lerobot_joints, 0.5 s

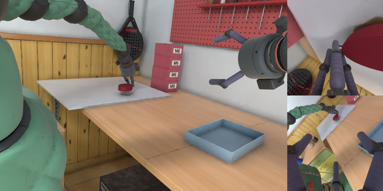R joints 24 22 22 96 64 69 43, 540 -154 291, 28 93 -23, 95 -31 -9, 102. L joints 28 70 -4 46 -38 26 -63, 765 572 60, 48 31 -82, -69 -44 -57, 18. Torso joints 225. Camera 61 -475 336, 59 77 -26, 81 -58 9
{"right_j1.pos": 24.1, "right_j2.pos": 21.5, "right_j3.pos": 21.7, "right_j4.pos": 95.9, "right_j5.pos": 64.5, "right_j6.pos": 69.0, "right_j7.pos": 42.9, "right_grip.pos": 100, "left_j1.pos": 28.5, "left_j2.pos": 70.4, "left_j3.pos": -3.8, "left_j4.pos": 45.7, "left_j5.pos": -37.9, "left_j6.pos": 26.0, "left_j7.pos": -63.4, "left_grip.pos": 18, "t1.pos": 225.4}

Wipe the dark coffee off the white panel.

{"right_j1.pos": 24.1, "right_j2.pos": 21.5, "right_j3.pos": 21.7, "right_j4.pos": 95.9, "right_j5.pos": 64.5, "right_j6.pos": 68.9, "right_j7.pos": 42.9, "right_grip.pos": 100, "left_j1.pos": 29.6, "left_j2.pos": 71.6, "left_j3.pos": -2.4, "left_j4.pos": 45.6, "left_j5.pos": -39.9, "left_j6.pos": 23.5, "left_j7.pos": -61.7, "left_grip.pos": 13, "t1.pos": 225.4}
